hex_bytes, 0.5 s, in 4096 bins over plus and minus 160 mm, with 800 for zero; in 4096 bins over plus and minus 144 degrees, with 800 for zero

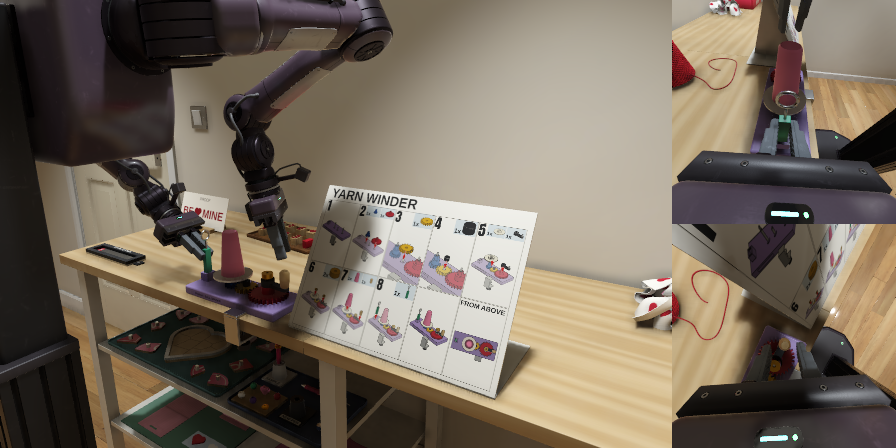R -116 341 975, 24 97 -3, -9 -1 -100, 35. L -320 395 1118, 71 51 -49, -57 0 -82, 15. Base. Camera 482, 0 28 96, 100 2 0

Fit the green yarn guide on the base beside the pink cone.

8037FD803800800800AEB7DE80A7F47FF7F77FFEB9800800800
